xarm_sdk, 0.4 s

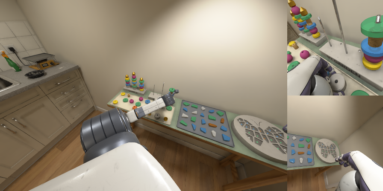R 477 31 424, 0 0 -100, 100 0 0, 96, tips 15 -12 123, 21 106 124, 4 106 125, -13 107 122, -28 104 102. L 490 516 22, 32 5 -95, 16 -99 0, 24, tips 15 -19 124, 15 -72 125, 7 -43 73, -9 -40 65, -21 -39 59. Base. Head 63 40. Camera 89 76 608, 35 68 -64, 89 -46 0
right.set_servo_cartesian([477.2, 30.7, 423.6, -180.0, 0.0, 90.0])
right.set_gripper_position(850)
right.move_thumb(14.9, -12.0, 123.1)
right.move_index(21.1, 105.6, 124.2)
right.move_middle(3.9, 106.3, 125.3)
right.move_ring(-12.5, 106.7, 121.6)
right.move_little(-28.1, 104.4, 102.2)
left.set_servo_cartesian([489.7, 516.4, 22.4, 179.8, -18.8, 9.1])
left.set_gripper_position(208)
left.move_thumb(15.3, -19.3, 124.5)
left.move_index(15.0, -72.4, 125.5)
left.move_middle(6.6, -43.3, 73.0)
left.move_ring(-9.5, -40.3, 65.1)
left.move_little(-21.1, -39.3, 58.7)
base.move(0.0, 0.0, 0.0)
head.move(62.7, 39.8)

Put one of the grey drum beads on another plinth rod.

right.set_servo_cartesian([477.2, 30.8, 423.5, -180.0, 0.0, 90.0])
left.set_servo_cartesian([489.8, 516.5, 33.1, 179.8, -18.8, 9.1])
left.set_gripper_position(69)
left.move_thumb(16.3, -33.6, 121.3)
left.move_index(17.2, -57.9, 122.4)
left.move_middle(6.6, -43.3, 68.8)
left.move_ring(-10.4, -40.3, 60.9)
left.move_little(-20.2, -39.3, 54.7)
base.move(-0.1, -0.2, 0.0)
head.move(62.6, 39.7)
